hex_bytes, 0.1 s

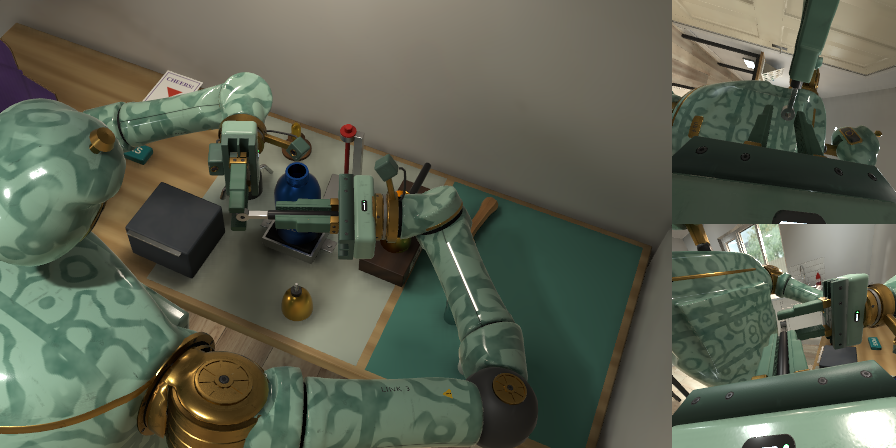R -51 911 679, -100 -1 0, 0 0 100, 12. L -115 914 683, 2 0 -100, 1 -100 0, 31. Base. Camera 1188, 2 81 59, 100 -2 0

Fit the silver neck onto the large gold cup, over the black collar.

800800800800800800FF280E7FF7F8800800800B7D800800800
